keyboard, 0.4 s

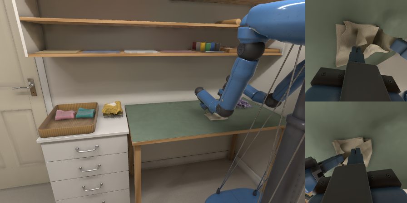R 570 526 1333, -20 97 10, 96 18 21, 2. L 493 579 1277, 57 81 11, 80 -58 15, 2. Base. Camera 620, 1 36 93, 100 -2 0

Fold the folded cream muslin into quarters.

R> a9 f4 s2 L> a8 f8 s2 x2
